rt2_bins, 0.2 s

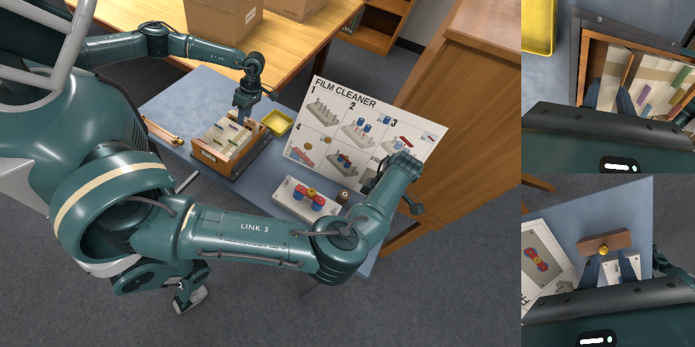R 548 -442 112, -2 -1 -100, -97 -26 2, 33. L 497 58 92, -24 -7 -97, -93 -26 25, 29. Base. Camera 74 -459 771, 40 38 -83, 76 -65 7

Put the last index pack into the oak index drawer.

0 128 128 128 128 128 128 179 128 128 128 128 128 128 156 128 128 128
